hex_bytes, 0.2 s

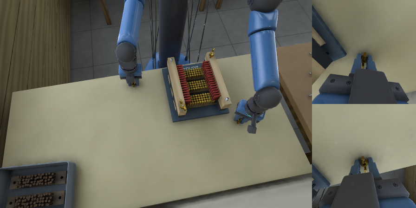R -120 775 439, 0 100 0, -100 0 -4, 28. L 359 775 252, 0 100 0, 89 0 -45, 19. Base. Camera 789, -1 92 39, 100 1 0

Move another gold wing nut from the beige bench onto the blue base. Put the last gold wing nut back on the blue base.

7FA808803800800800FFF7FD8027FB800800800FFF800800800
